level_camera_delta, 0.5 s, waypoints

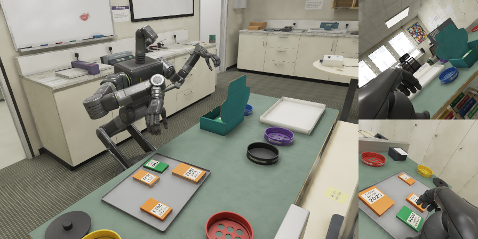R -93 503 952, 20 95 -25, -33 -17 -93, 70, tips 15 5 125, 21 89 126, 4 89 125, -13 89 122, -27 90 109. L 242 449 1820, 29 82 -49, -42 57 70, 45, tips 15 -17 124, 21 -77 125, 4 -77 125, -12 -78 122, -28 -80 109. Base. Camera 654, -1 43 90, 100 3 0

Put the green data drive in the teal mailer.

R452499443518522511500t500501500i500500500m500500500r500500500l500501500 L501500500500500500499t500501500m500500501r500500500l500500500 B500500500
